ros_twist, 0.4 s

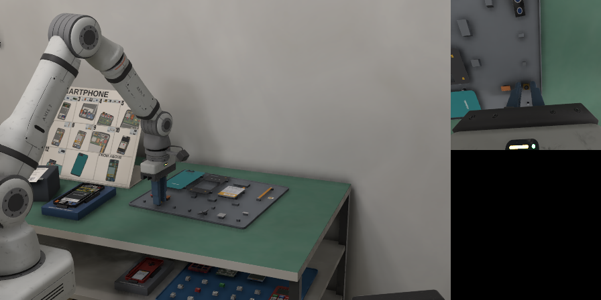R 547 -117 825, -1 0 -100, -100 6 1, 19. Base. Camera -952 -996 1539, 87 39 -31, 41 -91 -1

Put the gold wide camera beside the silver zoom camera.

twist: {linear: {x: -0.001, y: 0.000, z: 0.001}, angular: {x: 0.00, y: -0.02, z: 0.00}}
gripper: {position: 0.013}
cmd_vel: {linear: {x: 0.000, y: 0.000}, angular: {z: 0.000}}
